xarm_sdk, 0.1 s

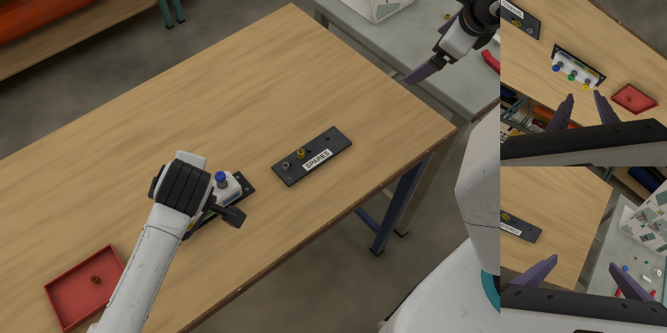R 465 -387 202, 44 -15 -88, 20 -94 26, 128. L 530 222 186, 49 -2 -87, -54 78 -32, 50. Base. Camera 126 289 860, 47 -27 -84, -61 -79 -9
right.set_servo_cartesian([465.2, -387.5, 202.5, 163.3, -22.8, 18.8])
right.set_gripper_position(850)
left.set_servo_cartesian([530.4, 222.2, 185.9, -160.1, 21.7, -138.0])
left.set_gripper_position(332)
base.move(0.0, 0.0, 0.0)

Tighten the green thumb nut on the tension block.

right.set_servo_cartesian([465.5, -387.7, 202.2, 163.3, -22.9, 18.8])
left.set_servo_cartesian([529.0, 223.9, 186.9, -160.1, 21.6, -137.5])
base.move(0.1, 0.0, 0.0)
